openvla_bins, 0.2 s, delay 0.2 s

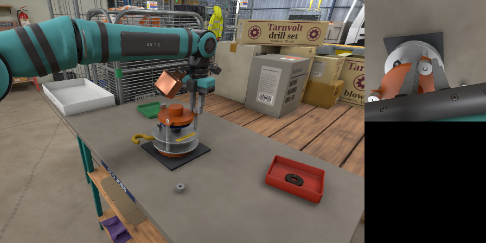R 52 -45 765, -2 90 44, 75 31 -59, 24. Base. Camera 454, 2 -90 -43

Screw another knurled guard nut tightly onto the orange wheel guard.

128 128 128 130 72 102 78 128 128 128
